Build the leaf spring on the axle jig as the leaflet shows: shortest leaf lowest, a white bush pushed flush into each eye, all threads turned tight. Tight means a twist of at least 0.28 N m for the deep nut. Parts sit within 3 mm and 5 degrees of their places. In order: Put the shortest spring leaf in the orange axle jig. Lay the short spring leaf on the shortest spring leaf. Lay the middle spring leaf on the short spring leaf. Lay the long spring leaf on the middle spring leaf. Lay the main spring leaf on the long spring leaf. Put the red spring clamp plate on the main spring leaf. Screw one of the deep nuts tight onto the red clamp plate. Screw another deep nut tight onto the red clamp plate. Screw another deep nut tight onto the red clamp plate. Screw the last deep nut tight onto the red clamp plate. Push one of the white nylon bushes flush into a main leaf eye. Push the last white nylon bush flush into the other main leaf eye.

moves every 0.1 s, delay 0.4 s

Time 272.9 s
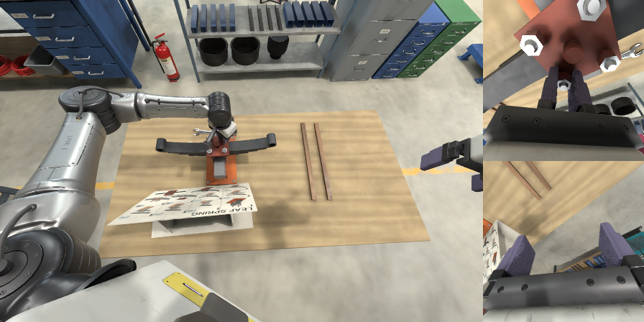C568 R617593280500600500589500454094e629544199 L484655338500600500436500577018e405592322

L501500500500555500500e501493502
L501500500500555500500
L501500500500555500500
L501500500500555500500
L501500500500555500500e502493502
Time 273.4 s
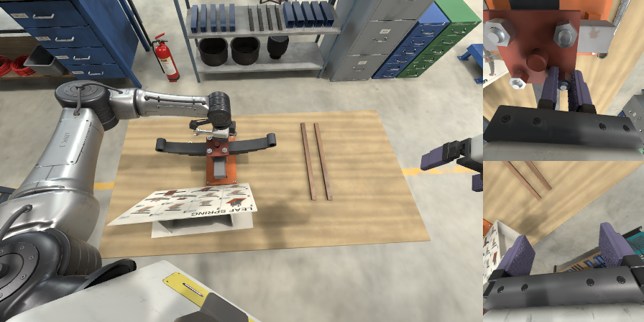C568 R617593280500600500589500454094e629544199 L483655338500600500521500598018e406589323

L501500500500555500500
L501500500500555500500
L501500500500555500500
L501500500500555500500e502494502
L501500500500555500500
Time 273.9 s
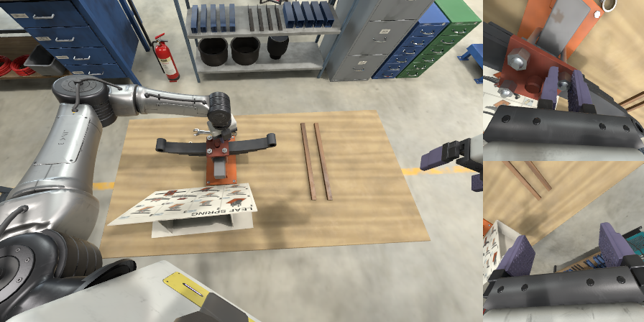C568 R617593280500600500589500454094e629544199 L484656338500600500594500535018e407586323

L501500500500555500500
L501500500500556500500e503493502
L501500500500552500500
L500500500500533500500
hold
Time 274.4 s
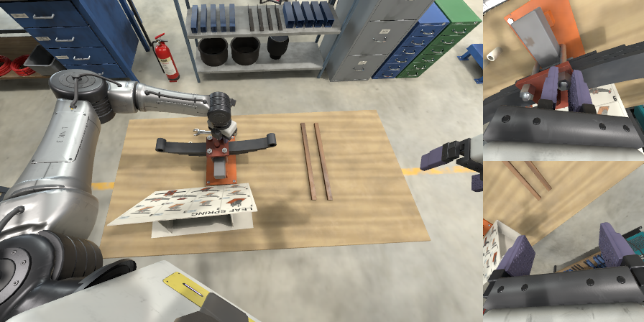C568 R617593280500600500589500454094e629544199 L484656338500600500579500439018e407583324

hold
hold
L501500500500500500510
L501500500500500500508
hold
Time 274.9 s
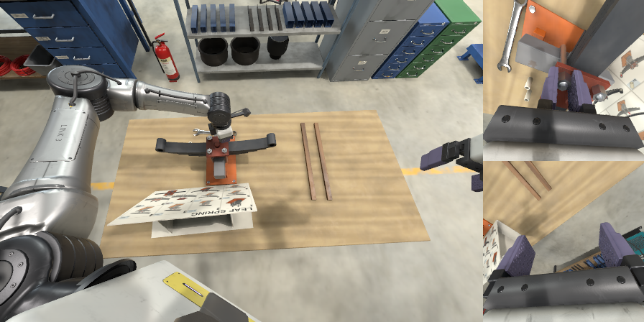C568 R617593280500600500589500454094e629544199 L484656338500600500531500405018e408581325

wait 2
L499500500
L499500500500488500500
L500500500500467500500
L500500500500451500500
L500500500500445500500e499504499
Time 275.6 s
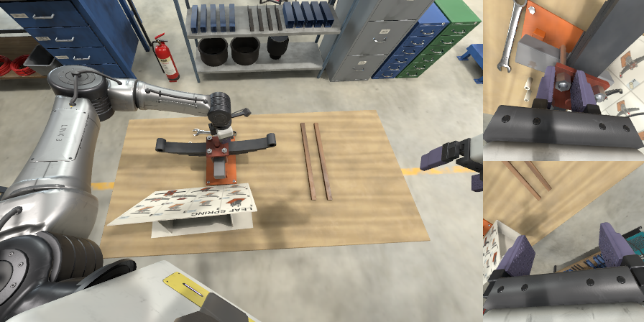C568 R617593280500600500589500454094e629544199 L484656338500600500531500405026e408581325

L500500500500445500500
L500500500500445500500
L500500500500445500500e499504499
L500500500500445500500
L500500500500445500500
